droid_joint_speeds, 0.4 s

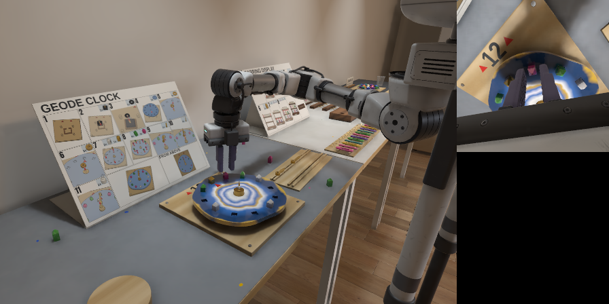R joints 13 94 -81 115 -84 96 -60, 556 310 78, 1 0 -100, -31 -95 0, 22. Torso joints 600. Base. Camera -14 777 426, 71 -59 -38, -64 -77 1

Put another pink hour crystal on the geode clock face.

[0.39, 0.00, 0.07, -0.15, 0.00, 0.09, -0.06, 0.75, 0.005, 0.000, 0.000, 0.000]
